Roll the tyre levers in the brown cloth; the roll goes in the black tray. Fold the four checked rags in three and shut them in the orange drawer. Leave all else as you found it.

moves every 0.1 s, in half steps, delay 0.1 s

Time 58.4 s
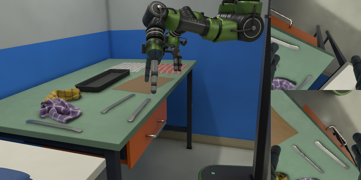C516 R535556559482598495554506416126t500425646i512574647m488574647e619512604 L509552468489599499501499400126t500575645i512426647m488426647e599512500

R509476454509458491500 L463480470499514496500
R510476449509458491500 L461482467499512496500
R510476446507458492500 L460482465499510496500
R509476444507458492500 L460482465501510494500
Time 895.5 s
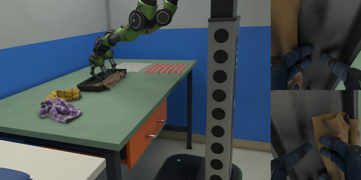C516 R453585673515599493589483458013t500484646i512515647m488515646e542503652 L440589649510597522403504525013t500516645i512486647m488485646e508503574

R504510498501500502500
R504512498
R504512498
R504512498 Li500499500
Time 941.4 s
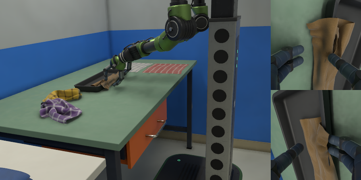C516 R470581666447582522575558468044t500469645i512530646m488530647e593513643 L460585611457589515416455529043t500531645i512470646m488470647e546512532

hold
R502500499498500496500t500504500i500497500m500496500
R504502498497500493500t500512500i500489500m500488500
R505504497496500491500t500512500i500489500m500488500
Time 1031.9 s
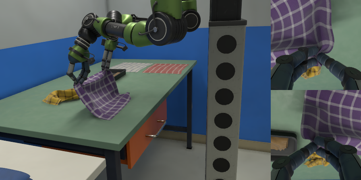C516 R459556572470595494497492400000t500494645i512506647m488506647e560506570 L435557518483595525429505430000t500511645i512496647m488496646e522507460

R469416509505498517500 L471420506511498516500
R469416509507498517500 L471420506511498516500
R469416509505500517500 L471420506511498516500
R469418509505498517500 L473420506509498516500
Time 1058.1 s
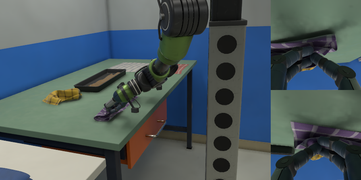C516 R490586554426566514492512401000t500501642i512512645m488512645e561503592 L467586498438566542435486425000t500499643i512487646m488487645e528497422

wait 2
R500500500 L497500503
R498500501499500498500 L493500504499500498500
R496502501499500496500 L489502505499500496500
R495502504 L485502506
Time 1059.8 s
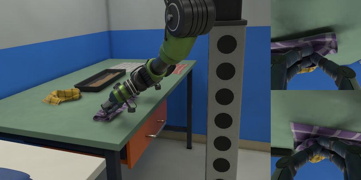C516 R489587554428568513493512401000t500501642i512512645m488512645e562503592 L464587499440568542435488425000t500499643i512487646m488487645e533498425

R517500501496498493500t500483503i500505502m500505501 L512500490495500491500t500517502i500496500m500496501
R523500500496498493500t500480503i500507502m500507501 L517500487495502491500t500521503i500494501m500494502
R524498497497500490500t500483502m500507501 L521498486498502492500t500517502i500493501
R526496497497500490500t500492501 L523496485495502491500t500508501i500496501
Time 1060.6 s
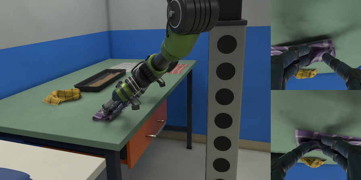C516 R495586553435575510495508401022t500480646i512518647m488519646e563502596 L469586495447576538433490426022t500520645i512481647m488481647e534496420

R507474502493500483500 L507474496493502483500
R503472503493500483500 L503472497494502485500
R501472504494498485500 L501470496494502485500
R499470502494498485500 L499470498494502485500
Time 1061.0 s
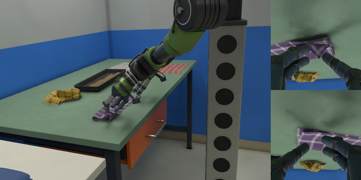C516 R497583553443582507496505400022t500480646i512518647m488519647e567500599 L471582494454582536432494427022t500520645i512481647m488481647e538494419

R499470502494498485500 L499470498494502485500
R501472504496498485500 L499472498494502485500
R501476504496498487500 L499476498496500487500
R501480502 L499480498497500488500
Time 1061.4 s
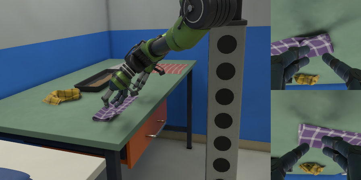C516 R497578554451587503497502400022t500480646i512518647m488519647e573499599 L471577493463587533430497428022t500520645i512481647m488481647e545493421

R500488500498500494500
R500494500
hold
hold
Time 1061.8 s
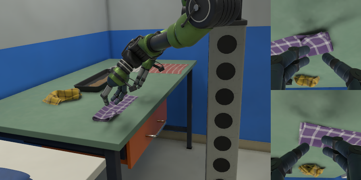C516 R497576554454589502498501400022t500480646i512518647m488519646e574499599 L471575493466589532430499428022t500520645i512481647m488481647e546493422

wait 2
R496498501498500501500t500496500i500505500m500504500 L499498502500498500500t500504500i500496500m500496500
R488494503496500499500t500495500m500505500 L493496506501494498500t500505500i500495500m500495500
R478490509493502498500 L487490512503488497500
R466484512490502495500i500502500 L478486519505482494500
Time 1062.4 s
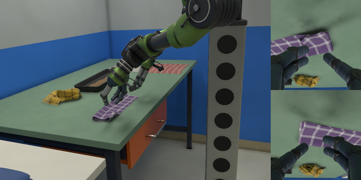C516 R497575554454589501498500400028t500477646i512522647m488522647e575499598 L471575493466589532431500428028t500523646i512478647m488479647e546493422

R451478518488502493500 L470480525506476492500
R440474522485502492500 L463476531507470490500
R430470524483502492500 L457474538509466489500
R427468528483504490500 L455472538509464489500
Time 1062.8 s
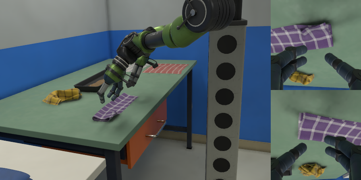C516 R490572556458590495496493400032t500475646i512523647m488524647e580499591 L466572497466589531440505420032t500525646i512476647m488476647e545497428

R425466528483504490500 L455472538509462489500
R425466528483504490500 L455470538509462489500
R425468528483504490500 L455472540509462489500
R427468528482504489500 L453472541509462489500
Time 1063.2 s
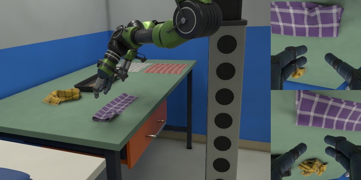C516 R476567561463592486493482402032t500475646i512524647m488524647e576503576 L458567504465589528461514409032t500525646i512476647m488476647e538502440

R427472528482502489500 L455474540509462489500
R428476525482502489500 L457478539511462488500
R427484521485502490500 L461484536511462488500
R428492519485502490500 L464492535511462486500
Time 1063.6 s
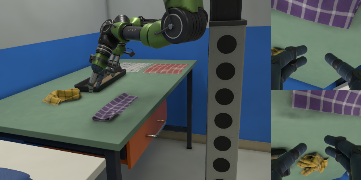C516 R466563564468592477491473404032t500475646i512524647m488524647e567505571 L451564509465590526480520404032t500525646i512476647m488476647e532505448

R430498516485500492500 L466496535511462486500
R432500516485500492500 L468498534511462488500
R431500514487500491500 L468498534511462488500
R431500514487500491500 L468498534513462488500
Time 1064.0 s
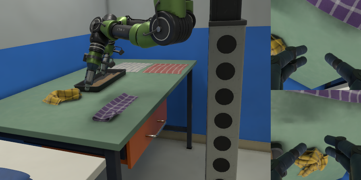C516 R454562567473591469489466407032t500475646i512524647m488524647e553507569 L445563515466591524503527404032t500525646i512476647m488476647e524507457

R431500514487498491500 L468498534513462488500
R431502514487498491500 L468498534513462488500
R431502514485498490500 L468498534511460488500
R431502514486500489500 L468498534512460490500
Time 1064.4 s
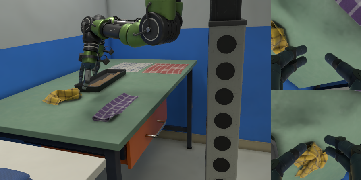C516 R441563570479590461487458410032t500475646i512524647m488524647e535506570 L439563522467591523528533410032t500525646i512476647m488476647e515507466

R431500514486500489500 L468498534512462490500
R431500514487500491500 L468498534512462490500
R433500513487500491500 L468498534511462488500
R436502515487500491500 L470498534511464488500
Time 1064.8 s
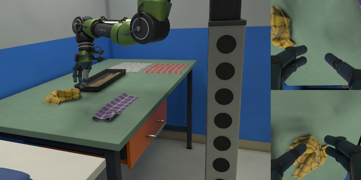C516 R431563571484588455485453413032t500475646i512524647m488524647e523503571 L434563527467592522547536419032t500525646i512476647m488476647e509506471

R443500512488500493500 L473498529510468491500
R453500510490500495500 L478498525508472493500
R464498506493500496500 L486498517507480496500
R476498505 L493498510505486496500
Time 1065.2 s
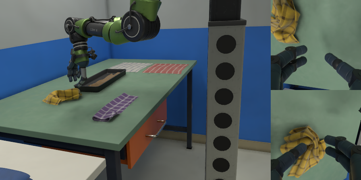C516 R421564573488585449483447417032t500475646i512524647m488524647e510498574 L429563532468592521563537432032t500525646i512476647m488476647e503504476

L495498506
L499498502
R500498500500500500500
hold
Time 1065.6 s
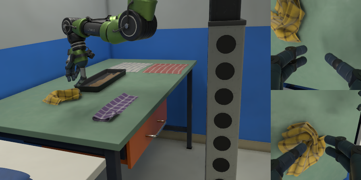C516 R418564574489584447482446418032t500475646i512524647m488524647e506496575 L428563533468592521568538437032t500525646i512476647m488476647e501504478

hold
hold
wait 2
R503498497 L503498497
hold
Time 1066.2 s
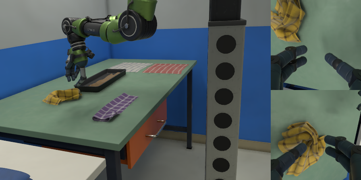C516 R418564574489584447482446418032t500475646i512524647m488524647e505496576 L428563533468592521568538437032t500525646i512476647m488476647e501504478

hold
R501498498 L502498499
L502498499
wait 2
B503500500
B511498500
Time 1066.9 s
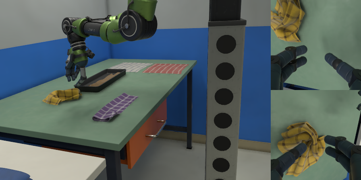C516 R418564574489584447482446418032t500475646i512524647m488524647e505496576 L428563533468592521568538437032t500525646i512476647m488476647e501504478

B523496500
B535494500
B543493500
B547492500
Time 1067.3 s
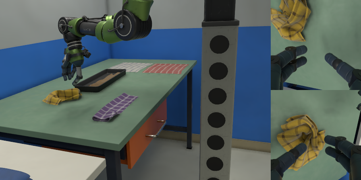C516 R411563577489584447483446418032t500475646i512524647m488524647e497496579 L422562536468592521568538437032t500525646i512476647m488476647e493504481

B547493499
B543493499
B535494500
B524496500
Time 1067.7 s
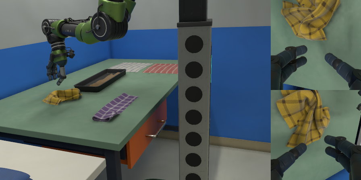C516 R389564587490584447482446418032t500475646i512524647m488524647e477496589 L400563547469593521568537437032t500525646i512476647m488476647e472504491

B512498500
hold
hold
hold
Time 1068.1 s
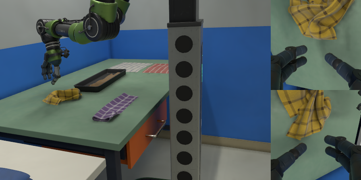C516 R386564589489584447482446418032t500475646i512524647m488524647e475496590 L396563549468593521568537437032t500525646i512476647m488476647e470504492

hold
hold
hold
hold
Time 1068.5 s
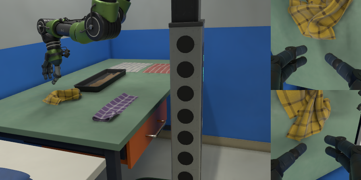C516 R386564589489584447482446418032t500475646i512524647m488524647e474496591 L397563548468592521568538437032t500525646i512476647m488476647e469504493

hold
hold
hold
hold
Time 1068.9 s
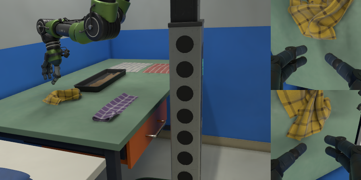C516 R386564589489584447482446418032t500475646i512524647m488524647e474496591 L397563548468592521568538437032t500525646i512476647m488476647e469504493

hold
R502502499 L502502499
R502512499e498512501 L502512499e498512501
R504526499e498528501 L504526499e498528501
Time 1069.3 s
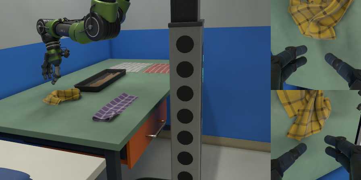C516 R386564589489584447482446418032t500475646i512524647m488524647e474496591 L397563549468592521568538437032t500525646i512476647m488476647e469504493

R504538499e496542501 L502540499e498542501
R502540499e496542501 L502540499e498544501
R500528500e496530501 L500528500e496530501
hold
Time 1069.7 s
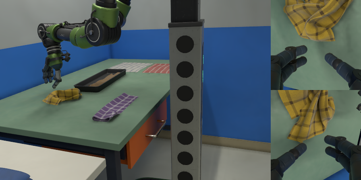C516 R386569589489584447482446418032t500475646i512524647m488524647e474501591 L397568549468592521568538437032t500525646i512476647m488476647e469509493

hold
L503500497
hold
hold
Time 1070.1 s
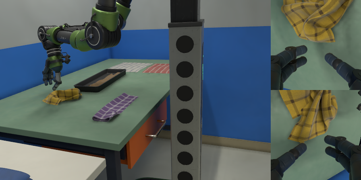C516 R386571589489584447482446418032t500475646i512524647m488524647e474503591 L397570549468592521568538437032t500525646i512476647m488476647e469511493

hold
R501500498 L502502499
R501506498e498506501 L502506499e497506503
R504514499e498512501 L502512499e497514503
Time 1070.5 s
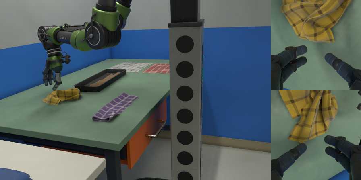C516 R386571589489584447482446418032t500475646i512524647m488524647e474503591 L397570548468592521568538437032t500525646i512476647m488476647e469511493

R504514499e498516501 L502514499e497516503
hold
hold
hold
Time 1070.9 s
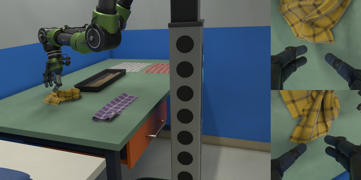C516 R386573589489584447482446418032t500475646i512524647m488524647e474505591 L397572548468592521568538437032t500525646i512476647m488476647e469514493

R502500499
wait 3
L500502500500498500500
R502502499 L500504500
R502504499 L501508502501494498500
R502506499 L501510502501494498500
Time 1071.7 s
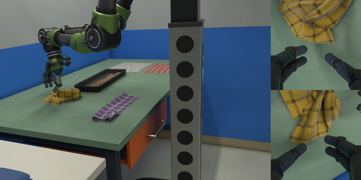C516 R386574589489584447482446418032t500475646i512524647m488524647e474506591 L397573549468593521568537437032t500525646i512476647m488476647e469514493

R502506499 L501512504501492496500
R502506499 L501512504501492496500
R502506499 L499512504501492496500
R502506501 L499512502501492498500
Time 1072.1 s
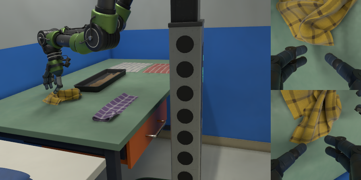C516 R386575589489584447482446418032t500475646i512524647m488524647e474505591 L397575549470593520572536441032t500525646i512476647m488476647e468513494

R502508501 L499514502501492498500
R502508501 L499514504501490498500
R502508499 L499514504501490498500
R502506499 L499512504499492498500
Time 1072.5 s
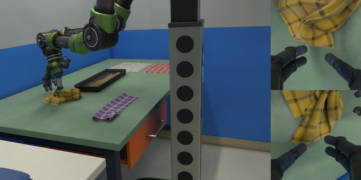C516 R386576589489584447482446418032t500475646i512524647m488524647e474505591 L396577550470594519575535444032t500525646i512476647m488476647e467513494

R502506499 L501512504499492496500
R502506499 L501512504501492496500
R502508499 L501512502501492496500
R502508499 L499514502501492498500
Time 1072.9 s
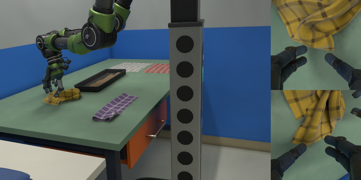C516 R386578589489584447482446418032t500475646i512524647m488524647e473505591 L396580551471594517579534448032t500525646i512476647m488476647e465512496

R502508499 L499514502499492498500
R502510501 L499514502499492496500
R504510501 L501514502498494494500
R502512499 L500512500498496494500
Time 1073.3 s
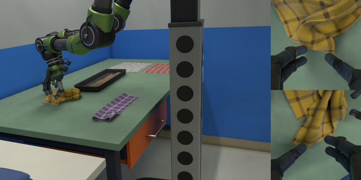C516 R386579590489584447482446418032t500475646i512524647m488524647e473505591 L395582551472595516581532452032t500525646i512476647m488476647e464512497

R502512499 L500512500498496494500
R502512499 L500512500498496492500
R504514499 L500514500496496493500
R502514499 L500514500496496493500
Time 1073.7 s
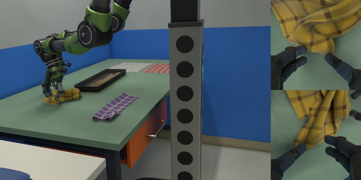C516 R386582590489584447482446418032t500475646i512524647m488524647e473505591 L395585551476596514584528453032t500525646i512476647m488476647e461511498

R502514499 L498514501496496493500
R502512499 L498512501496496493500
R502512499 L500512500496496493500
R501512498 L500512500495496491500
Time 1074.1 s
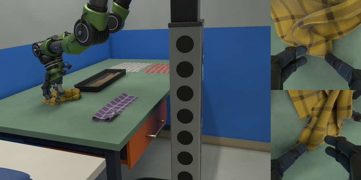C516 R386584590489584447482446418032t500475646i512524647m488524647e472504591 L395587552479597511586523454032t500525646i512476647m488476647e458509501

R501514498 L500514500491496482500
R501512498 L496512501488496474500
R502510499 L496508501486498473500
R502508499 L496504501487498477500
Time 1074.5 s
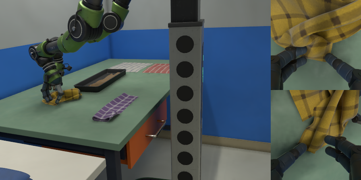C516 R387586590489584447482446418032t500475646i512524647m488524647e471504591 L395590552489599506589512455032t500525646i512476647m488476647e452505505

R502504499 L500502500491498482500
R502502499 L501500498494498487500
hold
hold
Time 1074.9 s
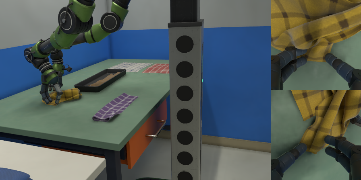C516 R386588590489584447482446418032t500475646i512524647m488524647e471504591 L394590552499600500590501456032t500525646i512476647m488476647e442498512

hold
hold
R502500499
R502502499 L502500499
R504504499 L502502499
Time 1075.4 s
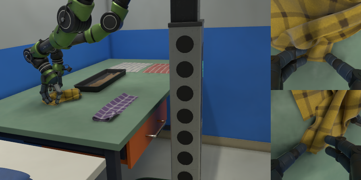C516 R386588590489584447482446418032t500475646i512524647m488524647e470503591 L394590552500600500590500456032t500525646i512476647m488476647e441497513

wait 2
R501502498 Lm500499500
R501502498
hold
Lm500499500
